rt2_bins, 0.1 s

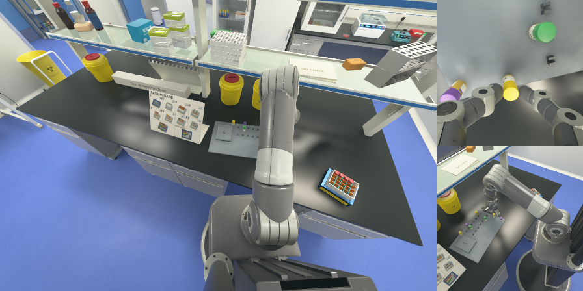R 566 -247 61, 5 -3 -100, 88 -46 6, 19, tips 0 -21 176, 30 125 157, 0 21 179, -30 124 157. Base. Camera 11 154 891, 55 -2 -83, -4 -100 0

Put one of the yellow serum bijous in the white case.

0 128 128 128 128 128 128 250 128 129 127 128 126 130 128 126 126 128 126 130 128 128 128
